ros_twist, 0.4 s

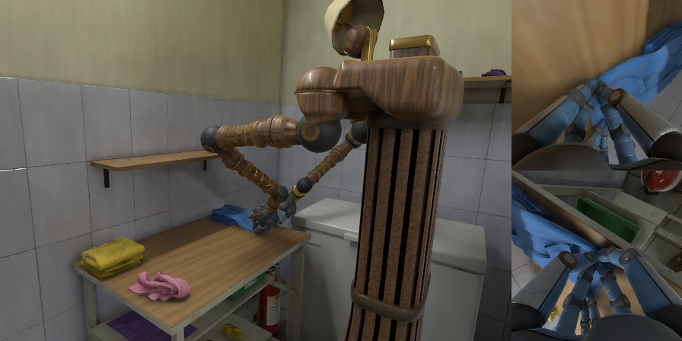R 565 -293 24, 57 21 -79, -76 50 -42, 2, tips 0 -11 180, 15 -1 180, -1 11 181, -11 0 181. L 565 -157 27, 57 -21 -79, 76 51 41, 1, tips 0 9 183, 12 1 184, -3 -12 183, -11 0 181. Base. Camera -273 1060 592, 57 -81 -17, -81 -58 3

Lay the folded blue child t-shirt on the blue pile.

right_twist: {linear: {x: 0.002, y: 0.000, z: 0.011}, angular: {x: 0.00, y: 0.00, z: 0.00}}
right_gripper: {position: 0.000}
right_thumb: {thumb_x: 0.000, thumb_y: 0.004, thumb_z: -0.001}
right_index: {index_x: -0.003, index_y: 0.000, index_z: -0.001}
right_middle: {middle_x: 0.000, middle_y: -0.003, middle_z: -0.001}
right_ring: {ring_x: 0.005, ring_y: 0.000, ring_z: 0.000}
left_twist: {linear: {x: 0.002, y: -0.002, z: 0.009}, angular: {x: 0.00, y: 0.00, z: 0.00}}
left_gripper: {position: 0.000}
left_thumb: {thumb_x: 0.000, thumb_y: -0.003, thumb_z: -0.001}
left_index: {index_x: 0.000, index_y: 0.000, index_z: 0.000}
left_middle: {middle_x: 0.000, middle_y: 0.000, middle_z: 0.000}
left_ring: {ring_x: 0.000, ring_y: 0.000, ring_z: 0.000}
cmd_vel: {linear: {x: 0.000, y: 0.000}, angular: {z: 0.000}}
